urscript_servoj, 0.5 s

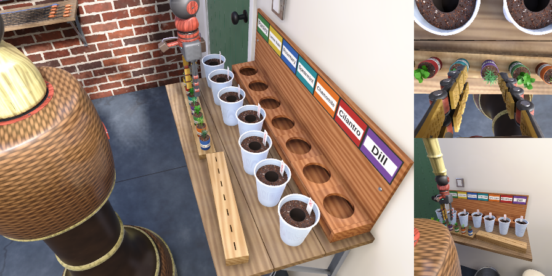R joints -4 21 42 95 0 22 17, 527 40 127, 0 0 -100, -22 -98 0, 44. Torso joints 419. Base. Camera 168 -741 722, 32 64 -70, 86 -50 -6
servoj([-0.0778, 0.3644, 0.7305, 1.6608, 0.0054, 0.3761, 0.2960])
rq_move(170)
set_torso([0.419])
set_base([0.000, 0.000, 0.0000])

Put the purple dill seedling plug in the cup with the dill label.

servoj([-0.0668, 0.3544, 0.7429, 1.6792, 0.0026, 0.3563, 0.3661])
